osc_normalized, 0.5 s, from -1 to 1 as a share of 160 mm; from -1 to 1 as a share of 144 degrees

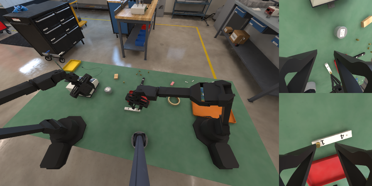R 210 27 908, 2 13 -99, 34 93 13, 40. L 271 310 1008, 18 -28 -94, 81 -50 31, 36. Head 0 55. Camera -88 0 1508, 57 0 -82, 0 -100 0

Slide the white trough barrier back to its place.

[0.013, 0.073, -0.014, 0.032, -0.078, 0.384, -0.22, 0.090, 0.175, 0.120, 0.038, -0.043, 0.017, -0.09, 0.000, 0.000]
